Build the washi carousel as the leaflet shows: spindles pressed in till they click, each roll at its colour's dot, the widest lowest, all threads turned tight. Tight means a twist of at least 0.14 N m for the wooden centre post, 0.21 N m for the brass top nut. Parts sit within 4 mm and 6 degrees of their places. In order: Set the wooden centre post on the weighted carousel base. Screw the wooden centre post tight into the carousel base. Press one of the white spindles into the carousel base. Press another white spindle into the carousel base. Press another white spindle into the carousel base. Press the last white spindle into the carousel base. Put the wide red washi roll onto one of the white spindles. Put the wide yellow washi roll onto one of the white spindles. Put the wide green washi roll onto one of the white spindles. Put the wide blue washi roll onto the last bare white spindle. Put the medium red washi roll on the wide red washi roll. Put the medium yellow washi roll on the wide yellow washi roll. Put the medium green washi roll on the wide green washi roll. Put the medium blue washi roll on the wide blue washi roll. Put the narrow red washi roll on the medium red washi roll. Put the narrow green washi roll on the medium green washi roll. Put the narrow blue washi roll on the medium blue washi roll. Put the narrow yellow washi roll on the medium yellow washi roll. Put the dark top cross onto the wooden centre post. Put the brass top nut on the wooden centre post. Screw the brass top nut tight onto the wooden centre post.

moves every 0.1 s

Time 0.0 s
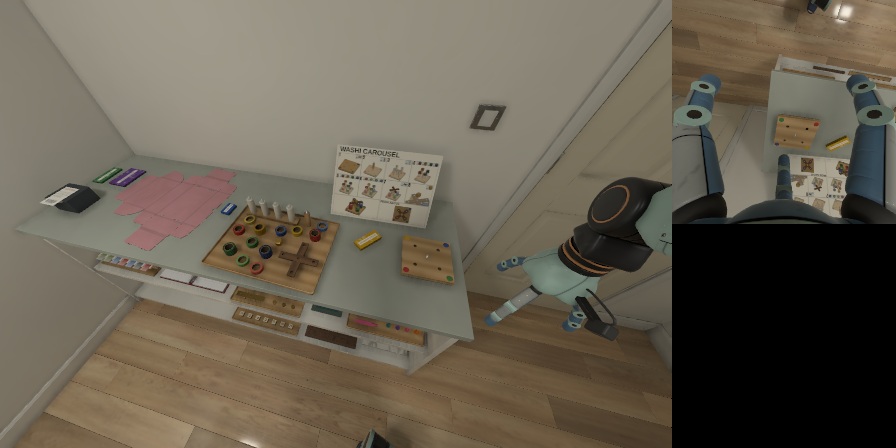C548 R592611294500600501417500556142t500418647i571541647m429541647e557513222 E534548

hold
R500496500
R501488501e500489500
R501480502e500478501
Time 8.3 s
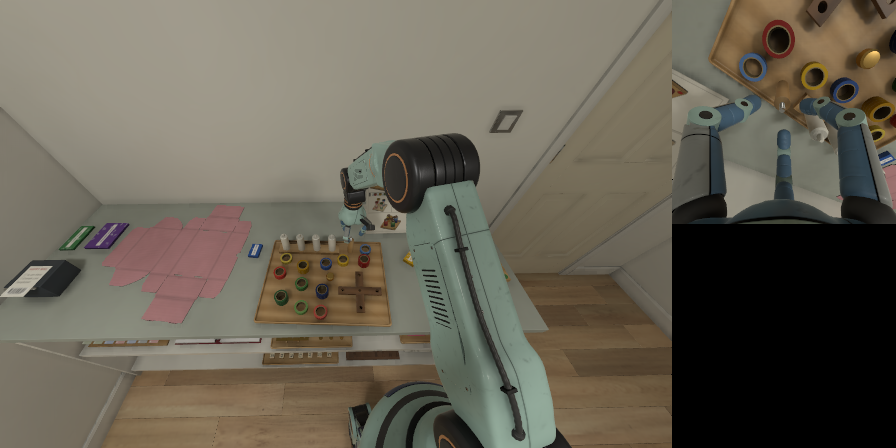C548 R513662382500600501401500487046t500464647i525514647m475514647e531549314 E492548

Rt500503499i498499499m502499499
Rt500507498i488493496m512493496
R500502500t500505500i499500500m501500500
R501511500t500509498i491495497m509495497
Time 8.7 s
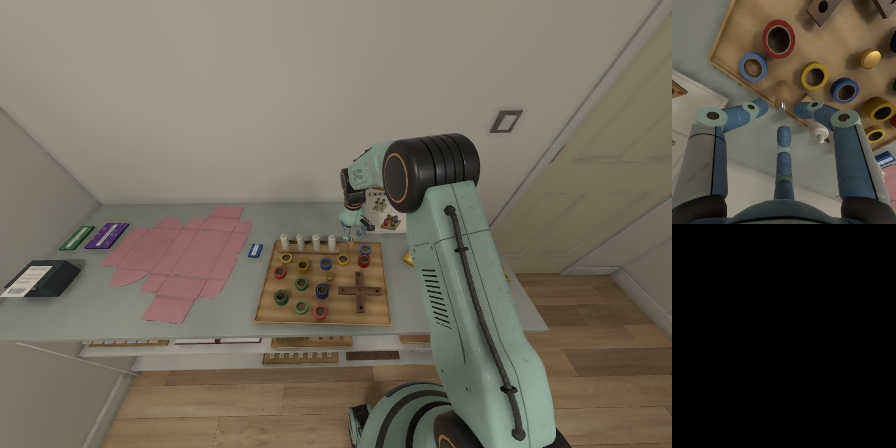C547 R513663382500600501401500487032t500472646i519511645m481511645e531549314 E492548

R502519500t500499501i505503502m495503502
R501522501t500500501
R500522501
R500521500
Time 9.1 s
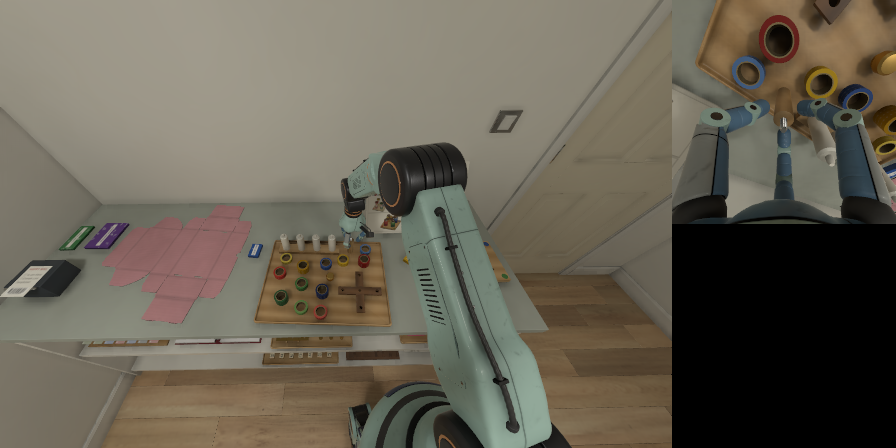C548 R513673382500600501401500487037t500473647i522513647m478513647e531554317 E492548

R500520500
R500516499
R500511500
R500506500
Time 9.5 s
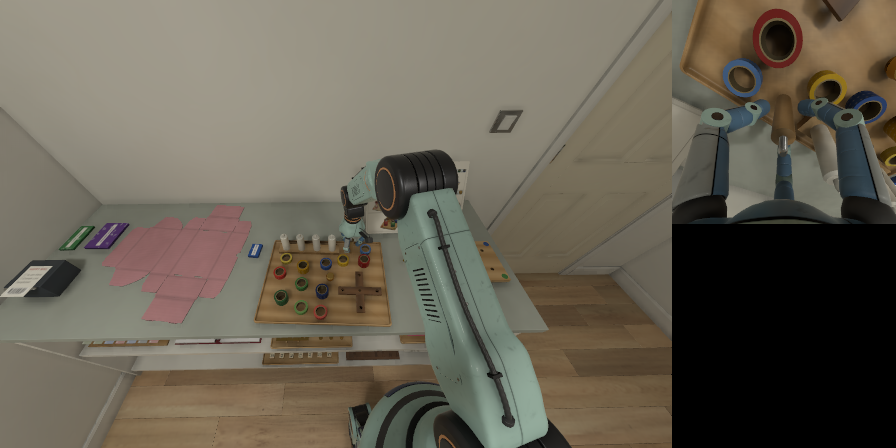C548 R513679382500600501401500487037t500473647i523513647m477513647e530558319 E492548

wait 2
Rt500503500i498498500m503498500
Rt500505500i495497500m505497500
Rt500505500
Rt500505500i495497500m505497500
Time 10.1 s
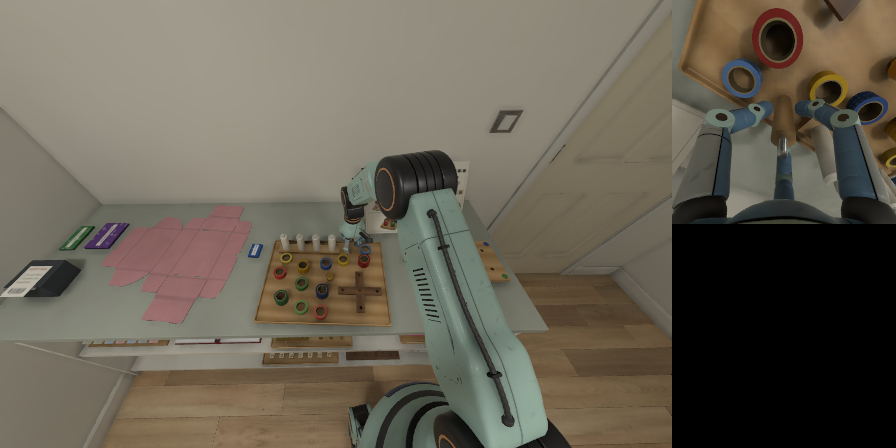C548 R513679382500600501401500487029t500477647i519511647m481511647e530558319 E492548

Rt500505500i495497500m505497500
Rt500505500i495497500m505497500
Rt500505500i495497500m505497500
Rt500502499i497498498m503498498
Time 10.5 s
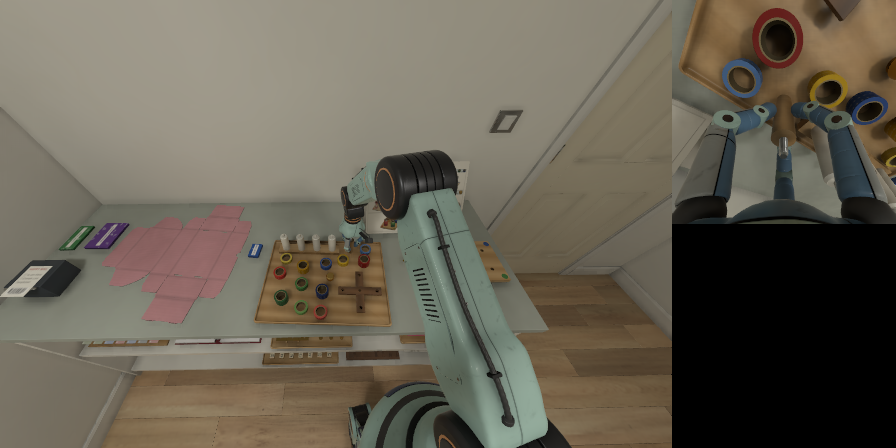C548 R513679382500600501401500487021t500482647i516509648m484509648e530558319 E492548

Rt500508496i490494494m511494494
Rt500513493i483490490m517490489
Rt500516492i481489488m520488488
Rt500512494i485491491m516491491
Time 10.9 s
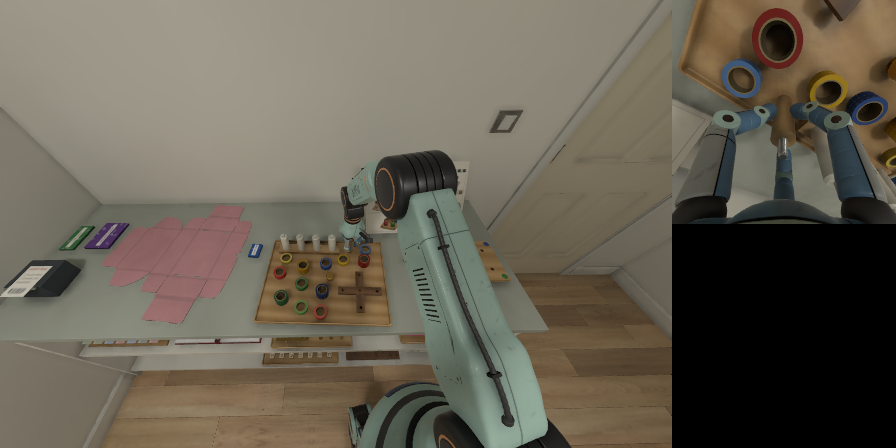C548 R513679382500600501401500487018t500483646i514508646m485509647e530558319 E492548

Rt500510495i487493493m514492493
hold
hold
R500489500
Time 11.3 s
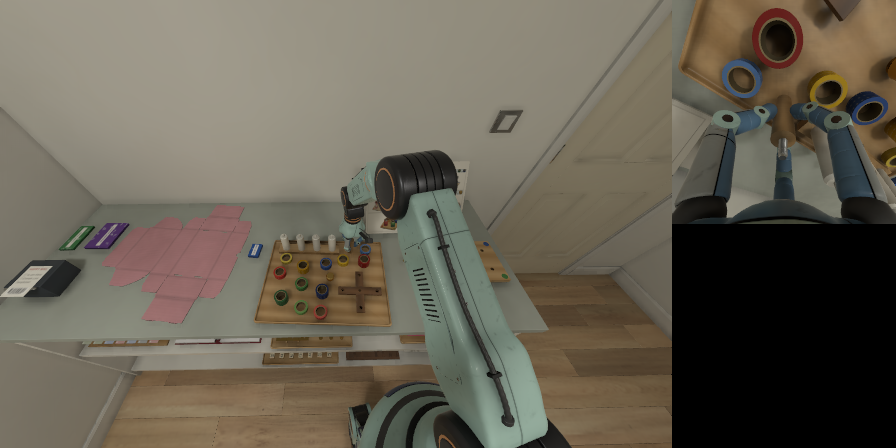C548 R513679382500600501401500487018t500483646i514508646m485509647e530558319 E492548

R502477500
R514471498500499500500
R527470497500498500500
R541477497500497500500
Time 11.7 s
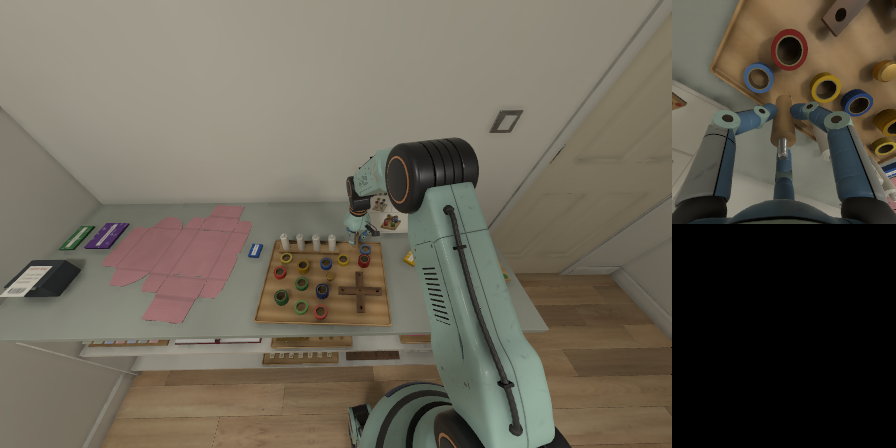C548 R519668381500600501401500485018t500483646i514508646m485509647e534550315 E492548

R549488496499496500500
R551496496499495500500
R552498495500495499500m514492492
R552499495500494499500t500511495i487492492m515491491
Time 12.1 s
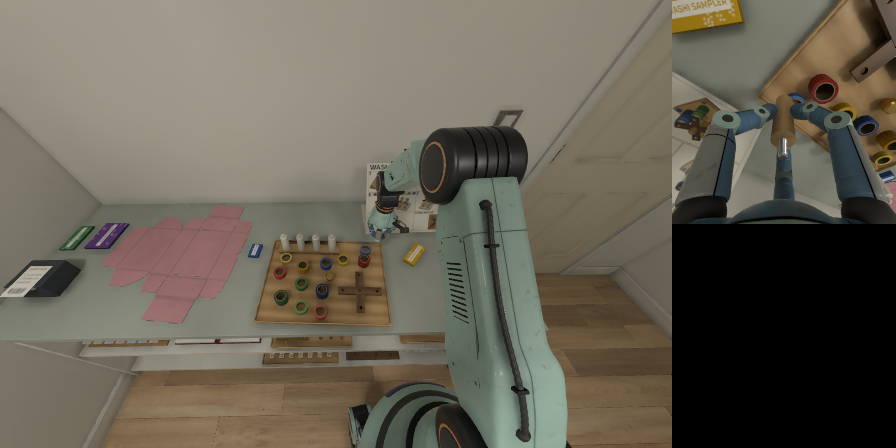C548 R542664380500600501402500478018t500483646i514508646m485508647e545545313 E492548

R553500495500494499500t500510495i488492493m514492492
R554500496500493499500
R552500495499493499500t500511495i486492493m515492492
R552500495499493500500i487493493m514492492
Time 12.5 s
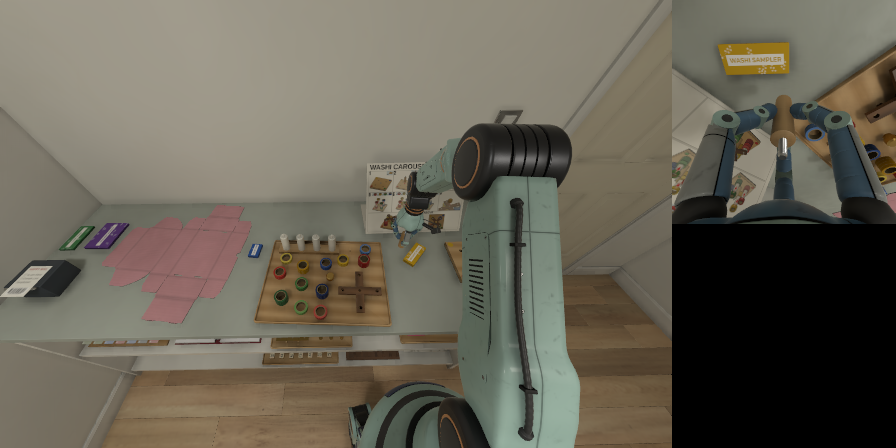C548 R565664377500600501405500468018t500482646i514508646m485508646e557544313 E492548

R553500495500493500500
R553500495500493499500
R552500496500493499500
R551500496500493499500
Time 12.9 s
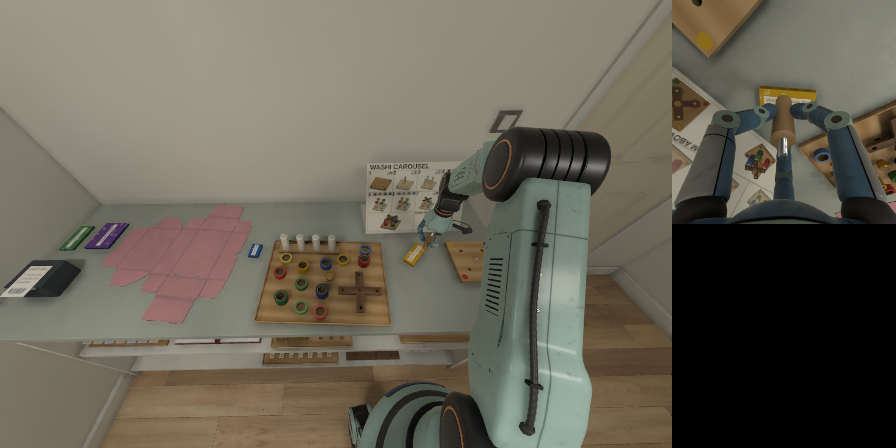C547 R588664375500600501409500458018t500483646i514508646m485508646e569546312 E492548

R553500495500493499500i486492493m515492492
R552500495500494499500t500512495i485491492
R552501495500494499500
R553501496500494499500t500513494i484491491m516491491
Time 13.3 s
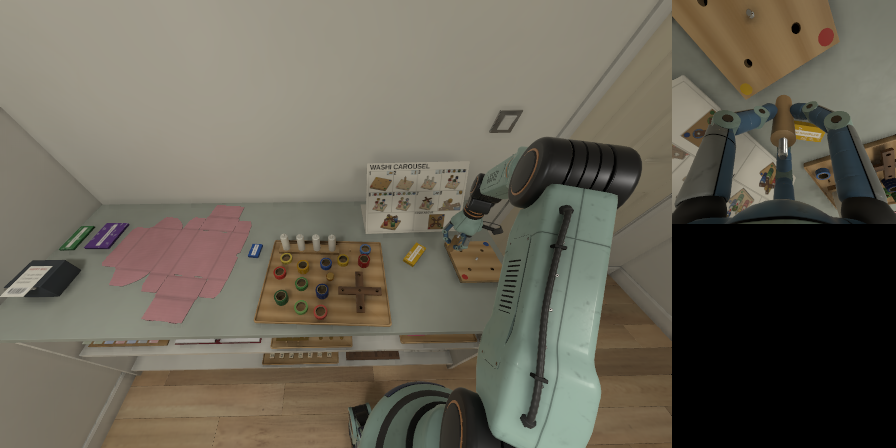C548 R611664373501600500414501449018t500483646i514508646m485508646e580550311 E492548

R552502495500495500500t500510495i487492493m514492493
R547504496500496500500t500511495m514491492
R541507496500497499500t500510495m514492492
R528510497
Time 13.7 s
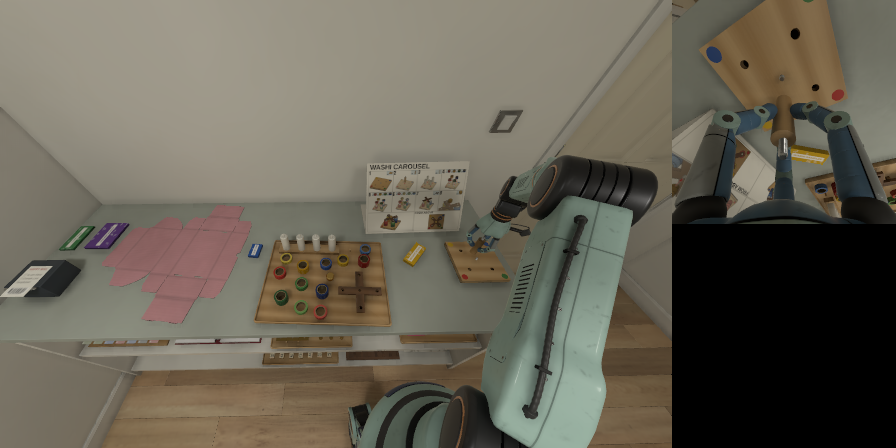C548 R632666371501600500417501444018t500483646i514508646m485508647e591557310 E492548

R516512499500499499500
R507507500
hold
hold
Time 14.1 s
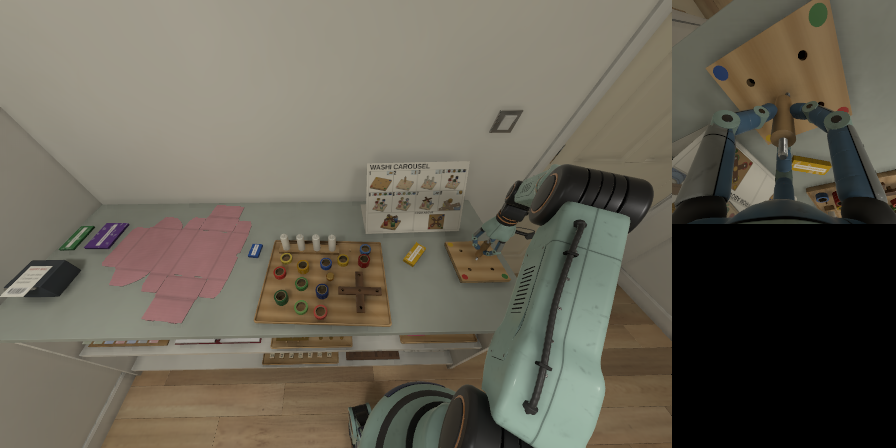C548 R637669371501600500418501443018t500482646i515508646m485508646e594560311 E492548

R500500500
hold
R500502498
R500503496
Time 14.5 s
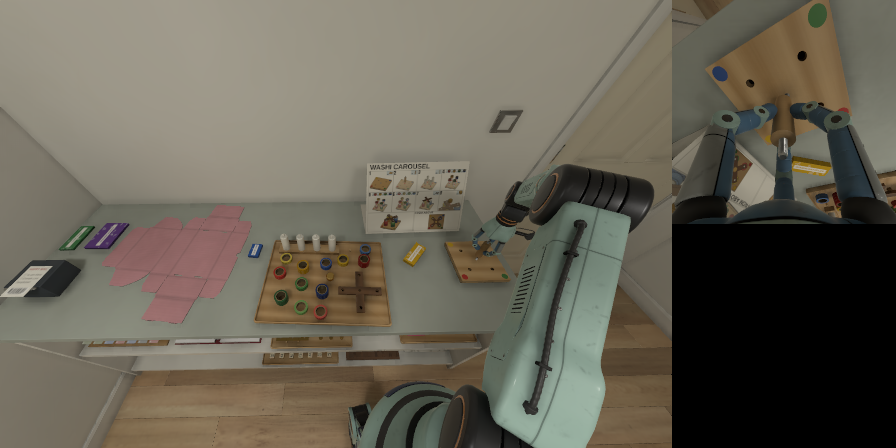C548 R637670370502600500418501443018t500482646i515508646m485508646e594560311 E492548

R500503495
R500504497
R500504499
R500505500
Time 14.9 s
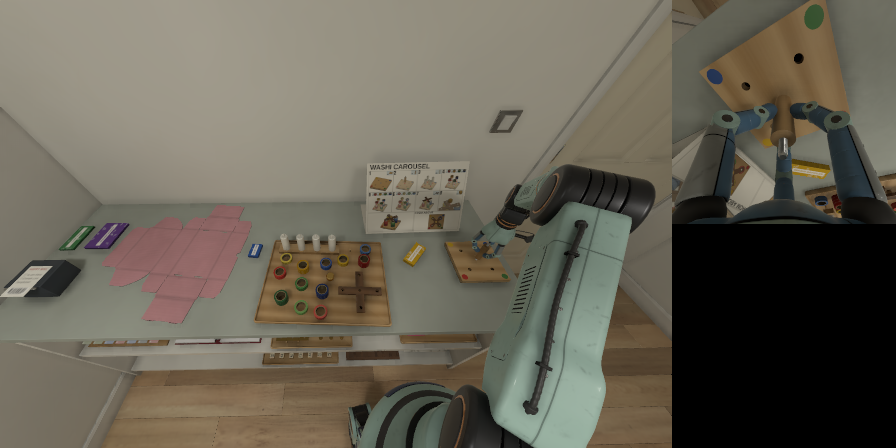C548 R637672369502600500418501443018t500482646i515508646m485508646e594560311 E492548

R500505500
R500505500
R500505500
R500505500
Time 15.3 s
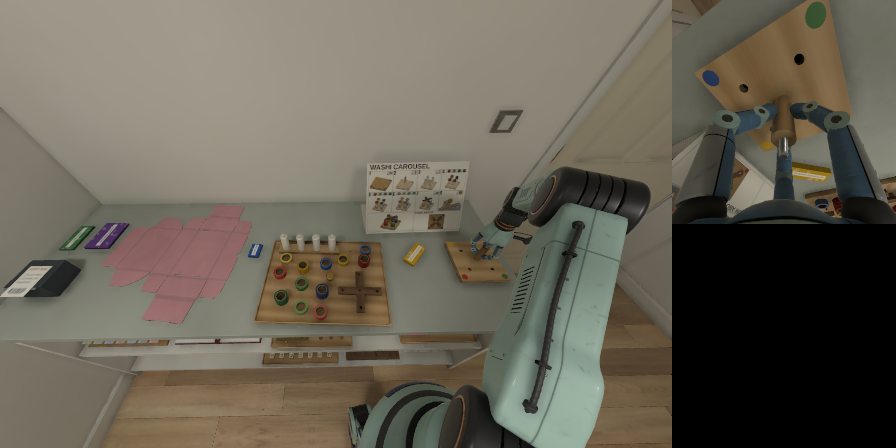C547 R637674369502600500418501443018t500483646i515508646m486509646e595561311 E492548

R500500500t500511495i486492492m514491492
Rt500513494i484491491m516490491
hold
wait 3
R500500500500501500500t500512495i485491492m515491492
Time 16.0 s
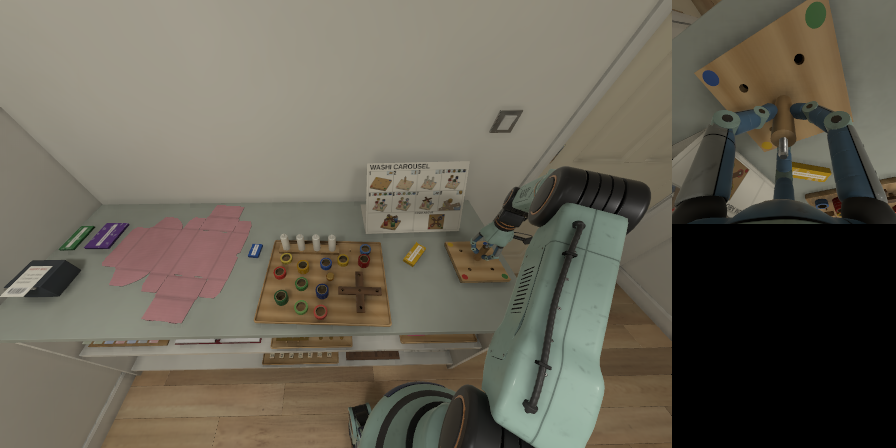C548 R637674369502600500418501443018t500483646i515508646m486508646e595561311 E492548

R501500500501505501500t500510495i487493493m513492493
R501500500501512501500
R501500500500528501500
R501500500500544500500t500511495i486492492m514491492
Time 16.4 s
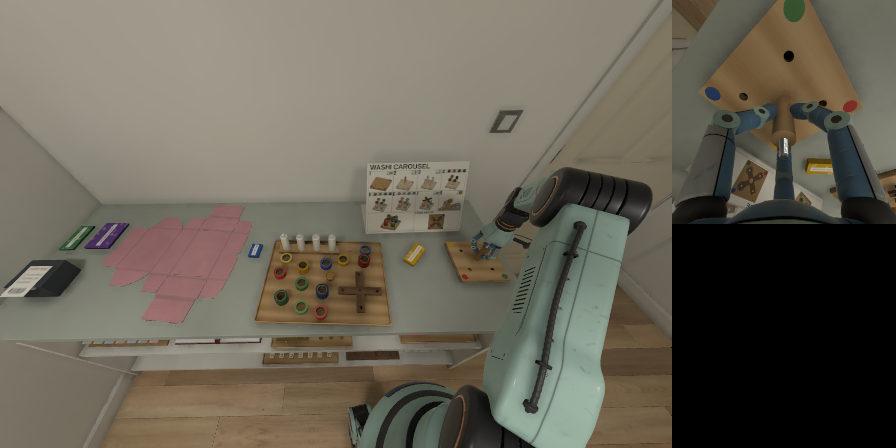C548 R637674369500600501404500472018t500483646i514508646m485509646e595562311 E492548

R500500500500551500500t500512495i485491492m515490492
R500500500500552500500t500513494i483490490m517489490
R501500500500553500500t500515493i481489489m519488489
R500500500500553500500
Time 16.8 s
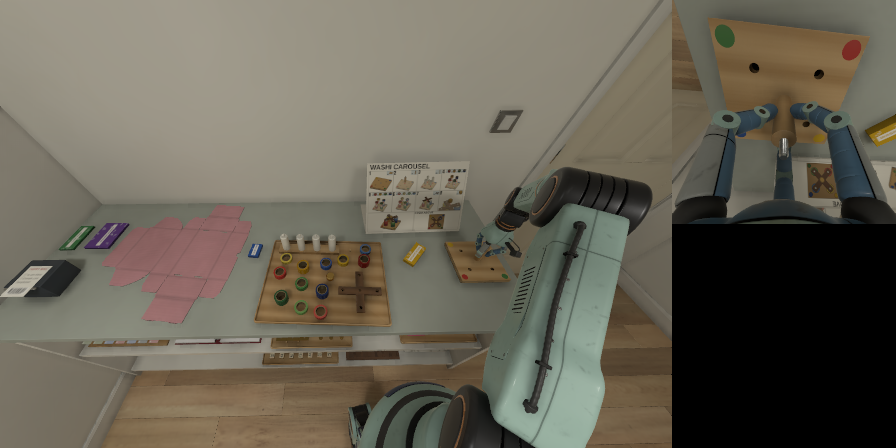C548 R637674369500600501413500549018t500483646i514508646m486509646e595561311 E492548

R500500500500552500500
R500500500500552500500
R500500500500553500500
R500500500500553500500
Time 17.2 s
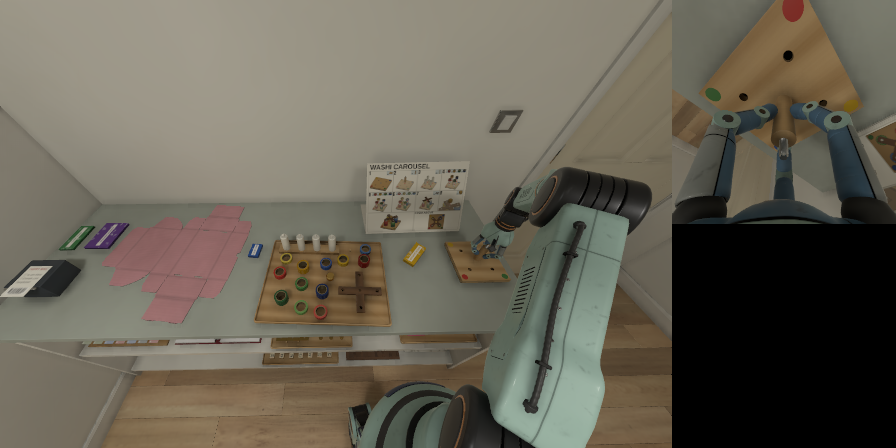C548 R637674369501600501474500597018t500483646i514508646m486509646e595561311 E492548

R500500500500553500500
R500500500500552500500
R500500500500552500500
R500500500500553500500
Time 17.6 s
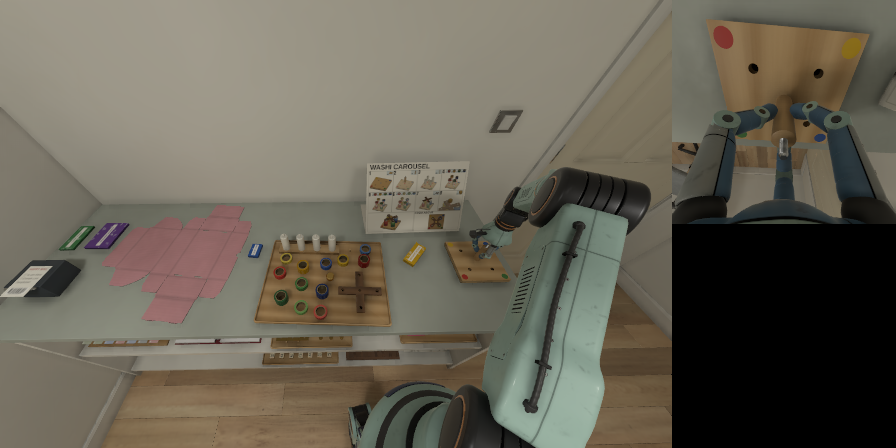C548 R637674369500600500551500586018t500483646i514508646m486509646e595562311 E492548

R500500500500553500500
R500500500500552500500
R500500500500553500500
R500500500500553500500
